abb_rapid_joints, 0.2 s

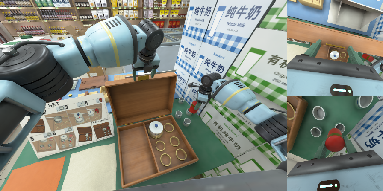R joints 79 46 -53 69 66 -93 -44, 573 -416 134, 1 1 -100, 87 -50 1, 53. L joints 124 -4 -91 59 84 -90 73, 596 -51 370, 33 6 -94, 17 -98 0, 85. Torso joints 459. Base. Head -6 42. Camera 164 -8 631, 74 -7 -67, -10 -100 0
T_ROB_R: MoveAbsJ [78.7,46.0,-53.4,69.5,66.0,-93.2,-44.2], vmax, fine, tool0;
T_ROB_R: g_MoveTo 52.6;
T_ROB_L: MoveAbsJ [124.2,-4.3,-90.5,58.8,83.9,-90.4,72.6], vmax, fine, tool0;
T_ROB_L: g_MoveTo 84.9;
Set_torso [458.6];
Set_base [0.0,0.0,0.0];
Set_head [-5.6,42.4];

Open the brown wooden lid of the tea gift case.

T_ROB_R: MoveAbsJ [77.3,46.5,-53.1,75.0,66.0,-94.3,-39.5], vmax, fine, tool0;
T_ROB_R: g_MoveTo 47.0;
T_ROB_L: MoveAbsJ [125.5,-4.0,-89.5,60.0,84.4,-91.9,73.3], vmax, fine, tool0;
Set_base [0.0,0.1,0.0];
